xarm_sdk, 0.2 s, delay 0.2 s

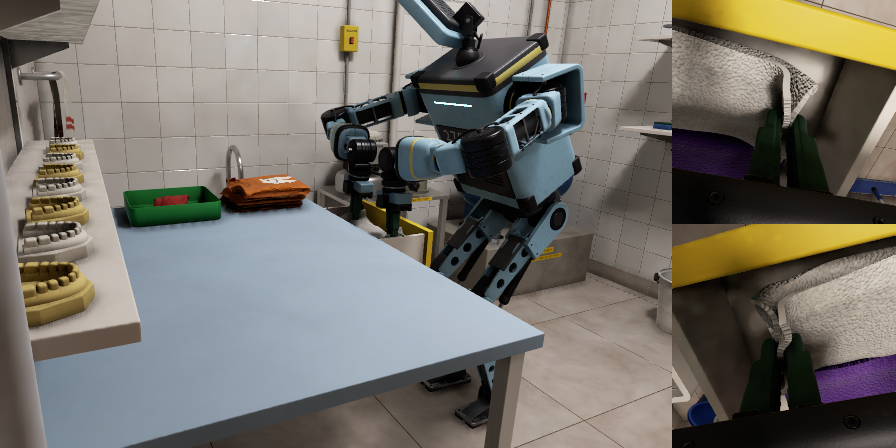R 423 -123 706, 2 -12 -99, 1 99 -12, 7. L 422 95 706, 4 10 -99, -1 99 10, 7. Base. Camera 1174 1225 1129, -44 -85 -28, -89 45 3
right.set_servo_cartesian([423.1, -123.2, 706.4, -173.3, 1.2, 179.8])
right.set_gripper_position(56)
left.set_servo_cartesian([421.6, 94.7, 706.4, 174.0, 2.2, -179.8])
left.set_gripper_position(54)
base.move(0.0, 0.0, 0.0)

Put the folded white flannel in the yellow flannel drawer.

right.set_servo_cartesian([416.3, -123.9, 679.1, -173.2, 1.2, 179.9])
right.set_gripper_position(57)
left.set_servo_cartesian([415.1, 94.9, 679.0, 173.9, 2.2, -179.8])
left.set_gripper_position(57)
base.move(0.1, 0.1, 0.0)
